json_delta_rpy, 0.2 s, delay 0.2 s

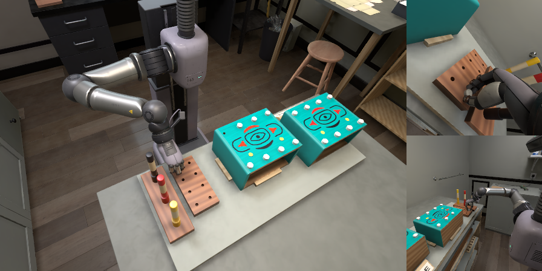R 465 -250 60, 1 0 -100, 100 0 1, 12, tips 12 25 105, 20 50 106, 5 50 106, -8 34 55. Base. Camera 800 -374 708, -50 33 -80, 49 87 4

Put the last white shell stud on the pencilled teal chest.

{"arm": {"position": {"x": 0.4, "y": 1.9, "z": 22.4}, "grip": 0.00, "thumb": {"thumb_x": 0.1, "thumb_y": -1.1, "thumb_z": 0.8}, "ring": {"ring_x": 0.0, "ring_y": 0.0, "ring_z": -1.4}}}
